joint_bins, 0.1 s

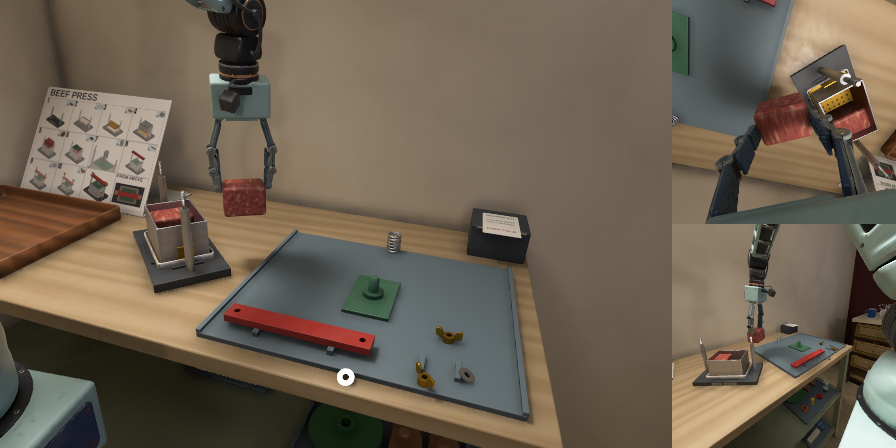R joints -12 26 -30 94 21 58 -50, 558 -73 185, 13 6 -99, -44 90 0, 77. Torso joints 361. Base. Camera -173 -371 440, 90 15 -40, 18 -98 5

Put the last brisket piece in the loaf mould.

121 126 133 129 124 128 126 139 128 128 128 128
